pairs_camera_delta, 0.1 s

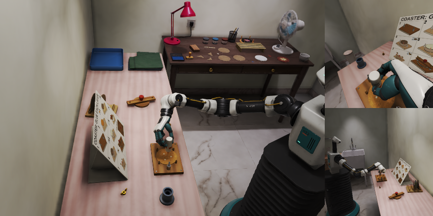R 28 178 1357, 36 93 0, -80 31 -51, 26, tips 15 25 124, 23 66 125, 6 65 126, -10 42 56, -22 42 51. Base. Camera 1079, 8 -79 -61

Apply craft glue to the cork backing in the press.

position x=-32 y=-15 z=-24 rotation rx=+0.1 ry=-0.1 rz=-0.1 grip=-15 thumb thumb_x=+1 thumb_y=+13 thumb_z=-3 index index_x=-1 index_y=-6 index_z=-1 middle middle_x=+0 middle_y=-7 middle_z=-2 ring ring_x=+0 ring_y=+0 ring_z=+0 little little_x=+0 little_y=+0 little_z=+0 | base forward=+0 left=+0 turn_left=+0.0
